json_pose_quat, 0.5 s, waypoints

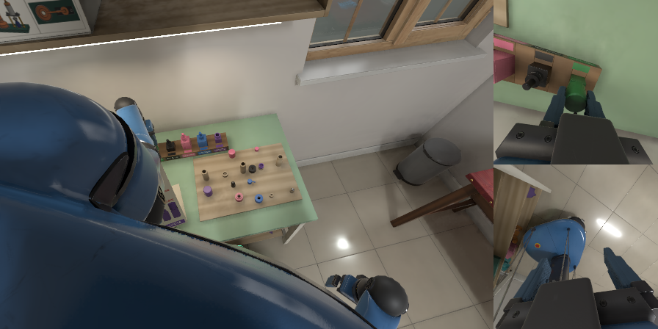R 230 -235 131, 0 0 -100, -8 -100 0, 94. L 368 714 103, 0 -1 -100, -75 67 -1, 35. Base. Head 30 59. Camera 89 34 891, 44 26 -86, 50 -87 0
{"right": {"position": [0.230, -0.235, 0.131], "rotation": [0.002, 0.999, -0.042, -0.001], "gripper": 0.094}, "left": {"position": [0.368, 0.714, 0.103], "rotation": [0.000, 0.409, -0.913, 0.005], "gripper": 0.035}, "base": [0.000, 0.000, 0.000], "head": [0.525, 1.036]}

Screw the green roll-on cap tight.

{"left": {"rotation": [-0.001, -0.015, -1.000, 0.003], "gripper": 0.027}}
